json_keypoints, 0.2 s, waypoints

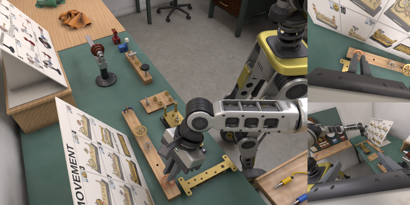R 411 -125 1195, -6 93 -35, 100 7 1, 110. L 488 512 926, 34 19 -92, 48 -88 0, 11. Base. Camera 505 815 1536, 2 -68 -73, -100 4 -6
{"right": {"points": [418.5, -236.9, 1237.4, 346.4, -129.2, 1194.7, 476.1, -120.3, 1196.2]}, "left": {"points": [446.7, 489.5, 1036.8, 495.0, 498.8, 926.3, 480.3, 525.8, 926.4]}, "base": [0.0, 0.0, 0.000]}

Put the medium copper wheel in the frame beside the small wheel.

{"right": {"points": [418.3, -237.0, 1237.4, 346.2, -129.3, 1194.8, 475.9, -120.3, 1196.2]}, "left": {"points": [450.8, 491.9, 1024.2, 499.2, 501.3, 913.8, 484.5, 528.3, 913.9]}, "base": [-0.2, 0.0, 0.000]}
